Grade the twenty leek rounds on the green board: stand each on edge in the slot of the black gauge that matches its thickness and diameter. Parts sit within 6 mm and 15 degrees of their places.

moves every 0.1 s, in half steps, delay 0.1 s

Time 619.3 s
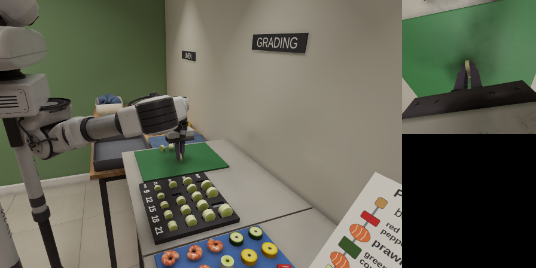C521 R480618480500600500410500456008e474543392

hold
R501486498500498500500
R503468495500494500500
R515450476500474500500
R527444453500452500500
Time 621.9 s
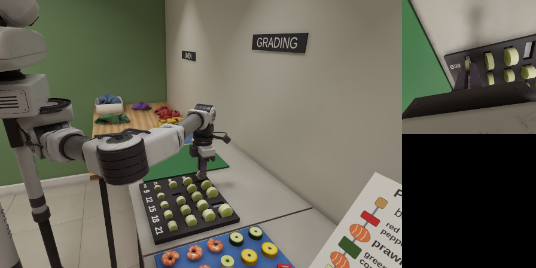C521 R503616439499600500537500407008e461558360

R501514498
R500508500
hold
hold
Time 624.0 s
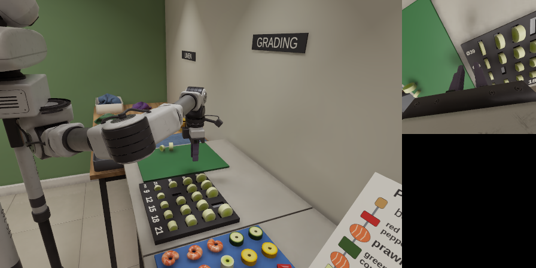C521 R495602451500600500518499402023e463548366

R435494592500544500500e530480566
R435498592500544500500
R436502590500544500500
R435506589502544501500
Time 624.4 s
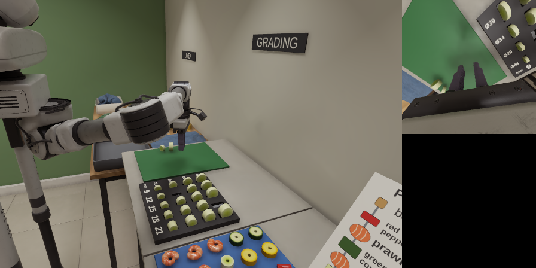C521 R481601471500600499487499401023e469543380

R435508589502544501500
R436510590500542500500e524502590
R438514588500542500500e526522594
R439520587500542500500e520520593
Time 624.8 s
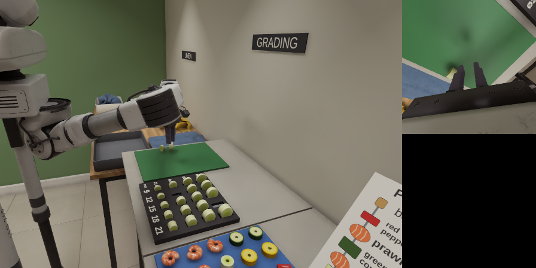C521 R468603489500600499457499410023e474539398

R447524573500536500500
R462524554502526501500
R478522531502516501500
R490516515502508501500
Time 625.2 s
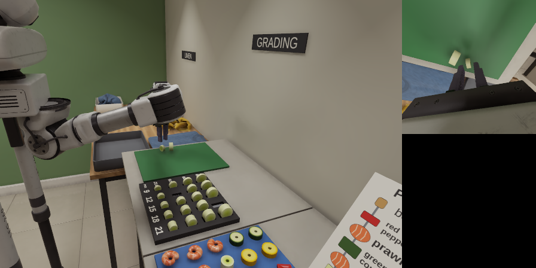C521 R458608503500600499438499422023e476542415

R497510505
hold
R500500500500500500500
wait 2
R500512500
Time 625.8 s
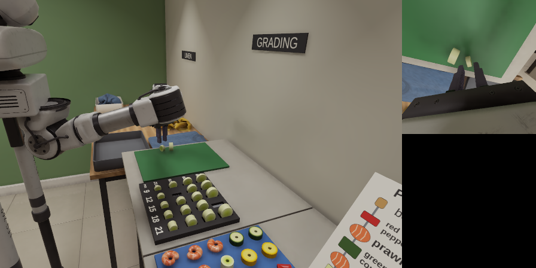C521 R458610504500600500436500423023e476543417

R500524500
R500532500
R502532501
R500524500
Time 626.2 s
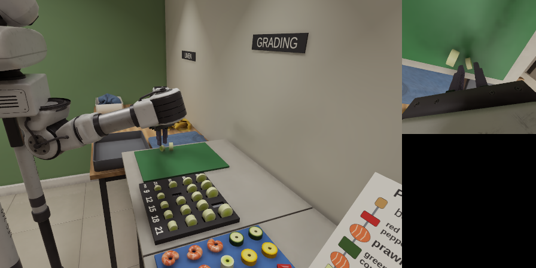C521 R458614504500600500436500423023e477544417

R500516500500500500487
R500508500
R500506500
hold
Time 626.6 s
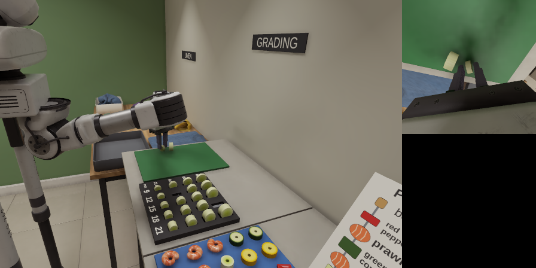C521 R458617504500600500436499423023e477546418

hold
hold
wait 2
R500486500
R501472494500498500500
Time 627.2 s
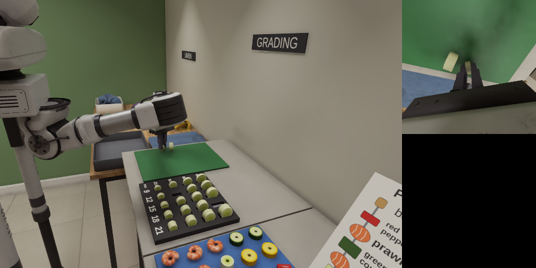C521 R458618504500600500436500423011e477546418

R508458472500490500500
R516456444500480500500
R525460419500472500500
R529468405500466500500
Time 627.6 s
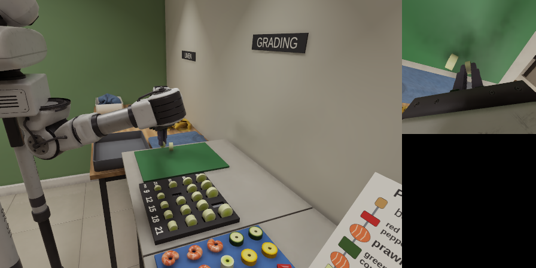C521 R459610499500600500442500419011e476543411

R529476398500462500500e482508390
R530484396500462500500e478518389
R531488394498462499500e470518389
R531492394498462499500e464522395
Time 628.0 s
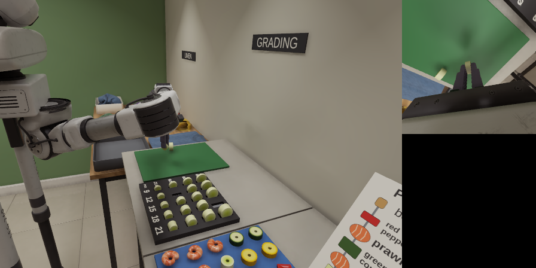C521 R465605478500600500464500407011e473544388

R531496394500462500500e456524397
R533498395499462502500e451526401
R531500394499462502500e447532408
R530504396500462500500
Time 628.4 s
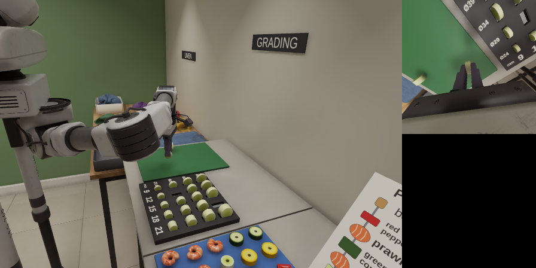C521 R472604456500600500491500400011e464549366

R531508394498462499500
R531512394498462499500
R530518399500464500500
R528526407500466500500
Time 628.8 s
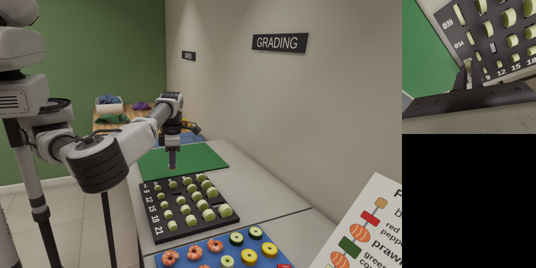C521 R478605434500600500518500402011e451556349

R521530428498474499500
R513532456498484499500
R507526481500492500500
R503516495
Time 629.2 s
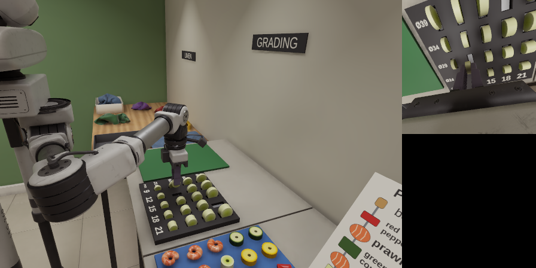C521 R482611419500600501536500407011e441563339

R500506500
hold
R500500500
hold
R500502500
R500508500
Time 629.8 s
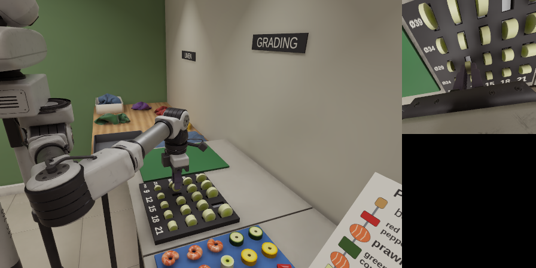C521 R482613418500600501537501407011e440564339

R501514503497500501500
R501522503
R500526500
R500522500
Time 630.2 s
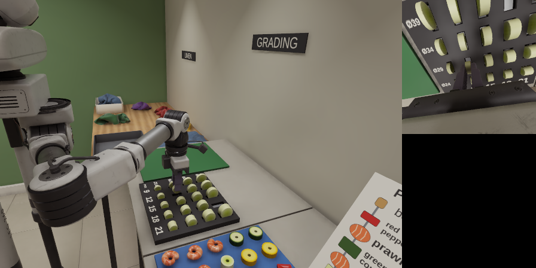C521 R482616418500600499537500407011e441565339

R500514500
R500508500
hold
R500502500
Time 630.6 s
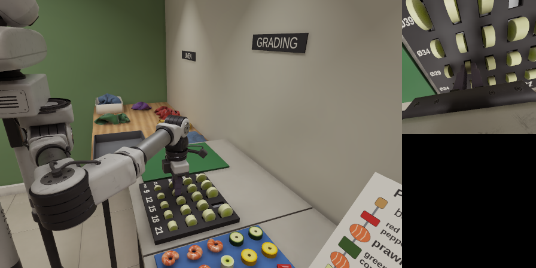C521 R482619418500600500537500407011e441566339

hold
R500502500500500500511
hold
hold
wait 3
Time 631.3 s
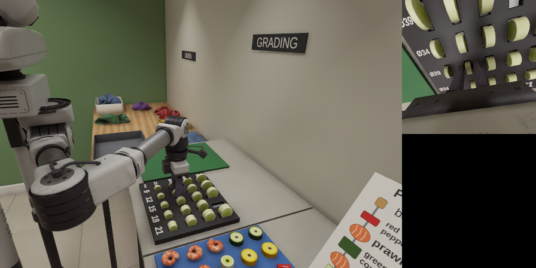C521 R482619418500600500537500407022e441567339

R500496500
R500484500
R501470503
R498458511500496500500
R495452523500490500512
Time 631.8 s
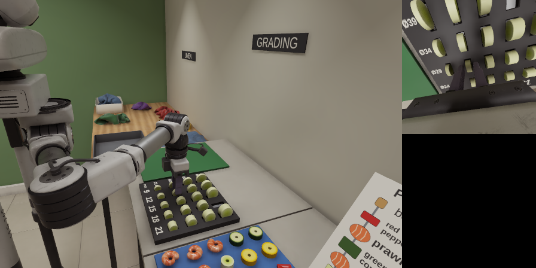C521 R482616418500600500537500407022e441565339

R490456553500476500500e541480533
R486464583500464500500e562484551
R483474603500456500500e575484568
R480480608500452500500e576484578
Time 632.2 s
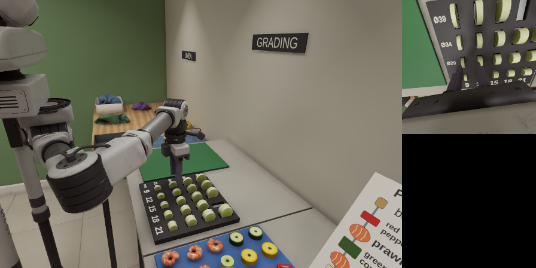C521 R481607429500600500551500414034e449561346

R480486610500450500500e575490587
R479490612502450501500
R479494612502452501500
R479496612500452500500
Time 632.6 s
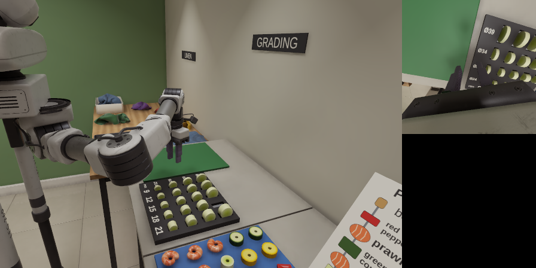C521 R477604451500600500578500437034e464558364

R480498610500450500500
R482502611500450500500
R480504610502452501500
R479506612503452499500
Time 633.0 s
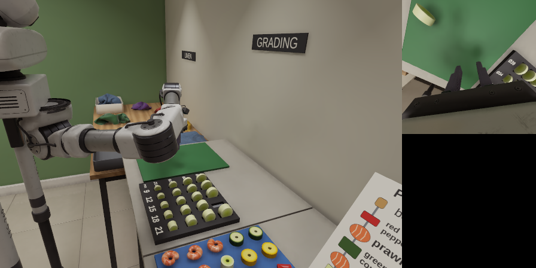C521 R473604475500600499595500468034e475556386

R480510610503452499500
R482516604500454500500e514514610
R485520585500462500500
R490522562501472498500
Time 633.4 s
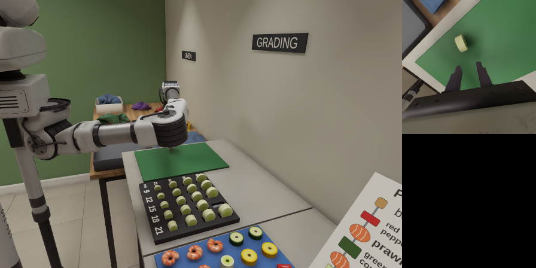C521 R469606497500600499600500502034e479557409

R496518533503486499500
R498512515502494501500
hold
hold
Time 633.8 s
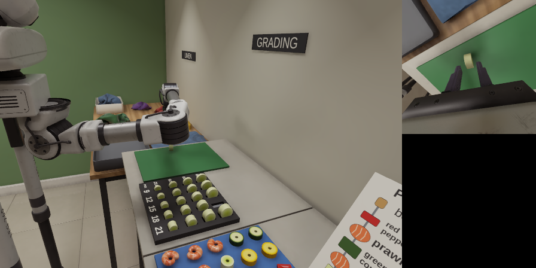C521 R467609506500600499599500516034e480560418

hold
hold
R502512501
R503524502
R502532501
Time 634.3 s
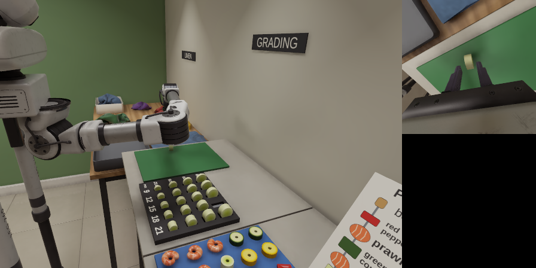C521 R468610506500600500599500516034e480560418

R500532500
R500524500
R500516500500500500481
R500510500
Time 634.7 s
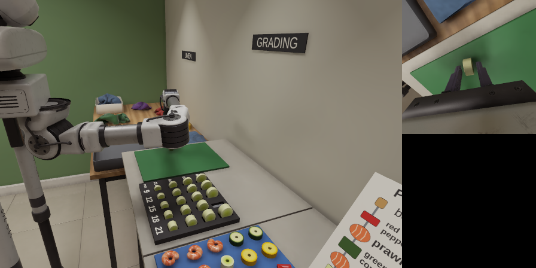C521 R468616507500600500599500516034e480563418

R500506500
hold
hold
hold
R501488498500500500497
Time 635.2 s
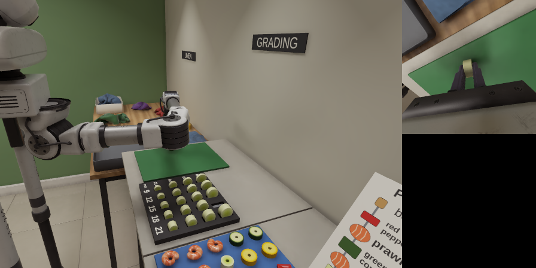C521 R468618507500600500599500516017e480564418

R503474495500502500500
R514462474500510500500
R525458449500520500500
R537462426500528500500
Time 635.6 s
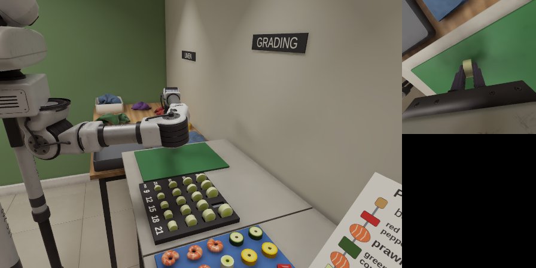C521 R470612503500600499599500511017e480561416

R542470411500534500500
R546478404500536500500e487496404
R547482402500538500500e481498406
R549486403500538500500e476498410
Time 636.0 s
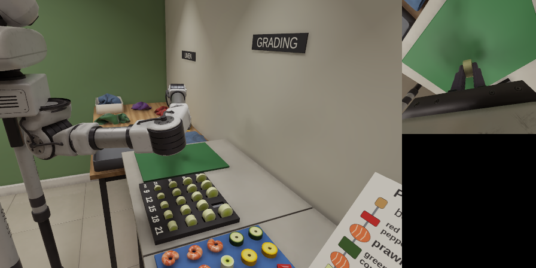C521 R478606485500600500599500487017e478559398

R549488403498538499500e473498412
R547492402498538499500
R547494402500538500500
R549496403500538500500
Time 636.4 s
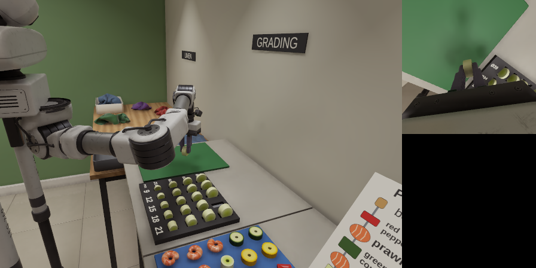C521 R488604464500600500592500460017e473558379

R549498403499538502500
R549500403499536502500
R547502402500536500500
R547504402500538500500
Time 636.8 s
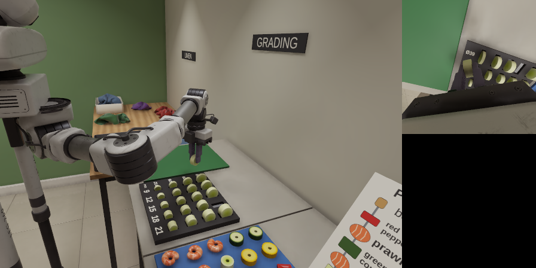C521 R498604444499600500578501437017e464559364

R547506402498538499500
R549508403498538499500
R549512403500538500500e467514463
R547518407500536500500
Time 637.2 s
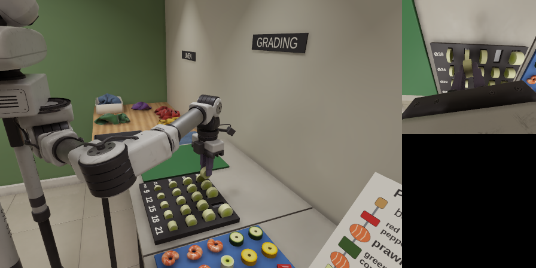C521 R508605423500600500558500418017e456559353

R544524412500534500500
R533526433498526499500
R521528459498516499500
R509524482
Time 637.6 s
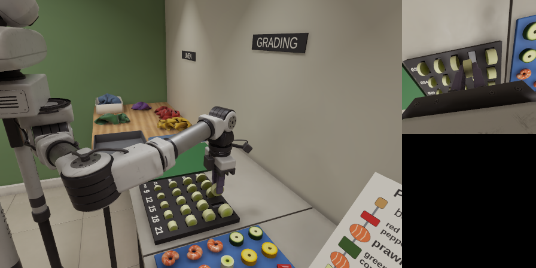C521 R515610407500600500539500408017e450563347

R504516493500502500500
R500508500
hold
hold
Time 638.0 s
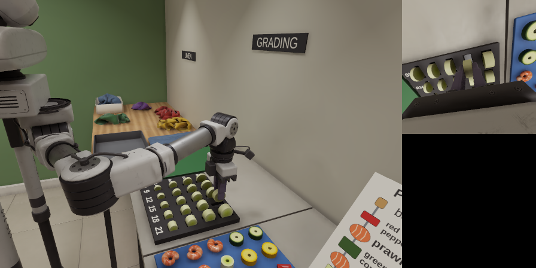C521 R516613406500600500537500407017e450564346

hold
R500506500
R500514500
R500522500
R500526500
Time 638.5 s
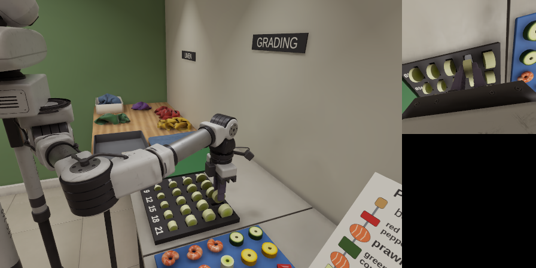C521 R516615406500600500537500407017e450565346

R500522500
R500516500
hold
hold
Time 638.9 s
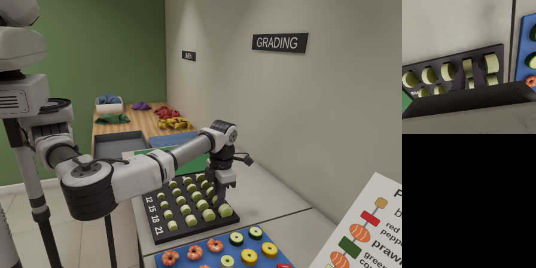C521 R516619406500600500537500407017e450567346

hold
R500502500500500500511
hold
hold
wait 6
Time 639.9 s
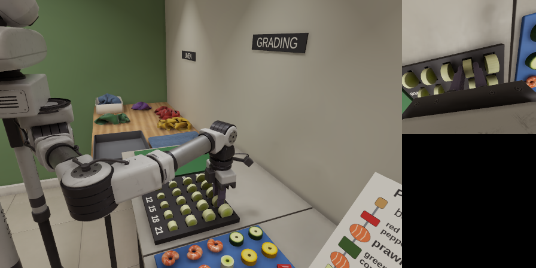C521 R516619406500600500537500407028e450567346

hold
R500490500
R500478500
R496454502
R492428505
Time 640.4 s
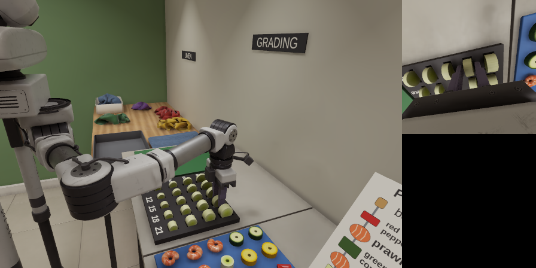C521 R516617406500600500537500407028e450566346

R482408510500500500540
R468404518500500500540e487426501
R455406523500500500540e479422499
R446410525500500500540
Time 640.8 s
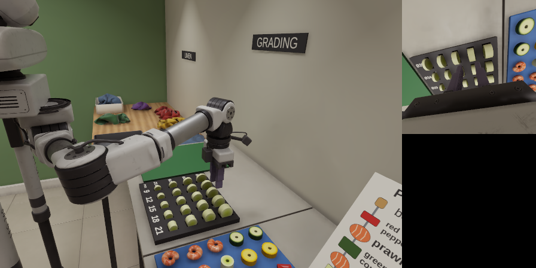C521 R513600408500600500537500407028e448556346

R452422524500500500540
R466438516499500502540
R482458510501500503540
R492476505502500501540
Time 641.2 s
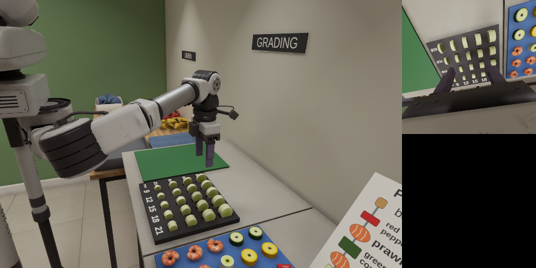C521 R503584413501600500537500407068e445545347

R499488502500500500534
hold
hold
hold
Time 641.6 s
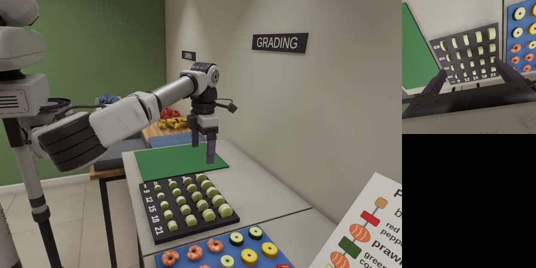C521 R502580413500600500537500407110e445543347

hold
hold
hold
hold
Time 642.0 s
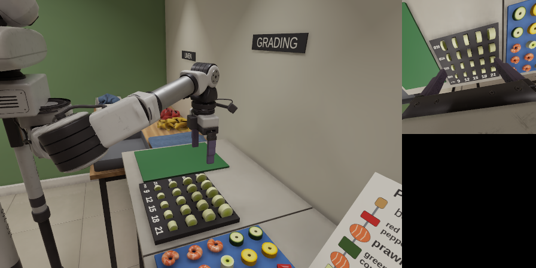C521 R502580413500600500537500407110e445543347

hold
hold
hold
hold
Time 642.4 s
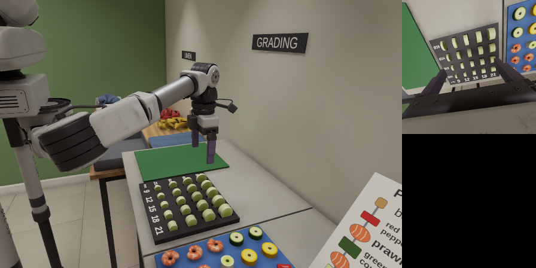C521 R502580413500600500537500407110e445543347

done
